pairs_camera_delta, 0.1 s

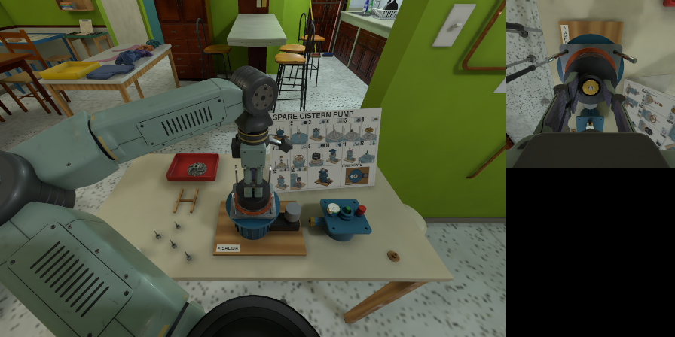R 0 40 517, 0 73 68, 0 -68 73, 40. Base. Head 0 43. Camera 594, 0 -73 -68

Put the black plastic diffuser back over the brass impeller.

position x=+0 y=+4 z=+3 rotation rx=+0.1 ry=+0.1 rz=+0.0 grip=-10 | base forward=+0 left=+0 turn_left=+0.0
